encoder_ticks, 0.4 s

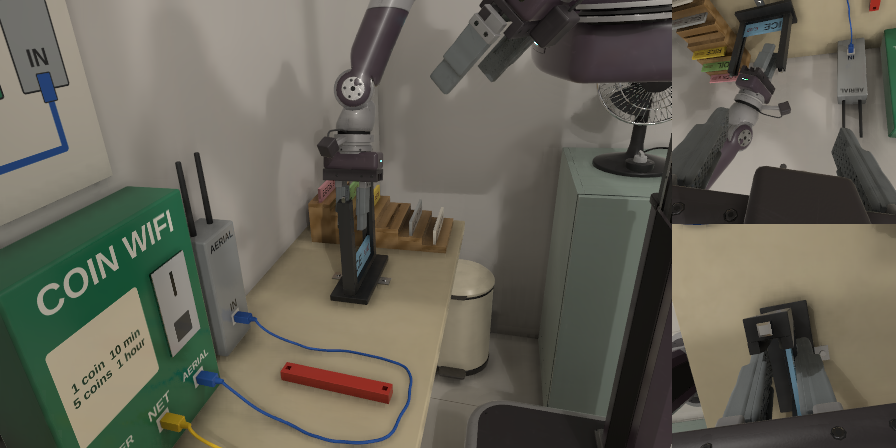R joints -40 83 -5 73 31 22 102, 432 178 138, 0 26 -97, 100 -1 0, 24. L joints 79 -2 36 137 65 46 12, 234 314 404, 61 -29 -73, 45 89 2, 94. Torso joints 933. Camera 200 915 483, 31 -86 -41, -95 -30 -7
1595,2991,1992,2880,2405,2299,3208,24,2950,2021,2453,3601,2793,2576,2184,94,933

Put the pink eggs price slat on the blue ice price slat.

1613,2837,1990,2994,2356,2345,3244,24,2949,2020,2453,3602,2794,2576,2185,94,933
